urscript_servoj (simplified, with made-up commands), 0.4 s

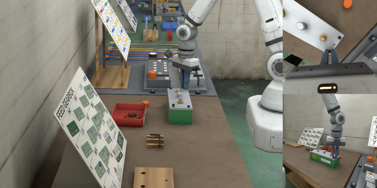R joints 26 19 129 0 32 -69, 412 -176 82, 0 0 -100, 67 -74 0, 9. Torso joints 525. Base. Camera 408 1660 672, 9 -94 -33, -99 -10 1
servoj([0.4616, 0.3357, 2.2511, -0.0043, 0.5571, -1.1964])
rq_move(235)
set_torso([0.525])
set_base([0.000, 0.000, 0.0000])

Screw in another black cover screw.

servoj([0.4631, 0.3353, 2.2529, 0.0055, 0.5503, -0.2373])
rq_move(255)
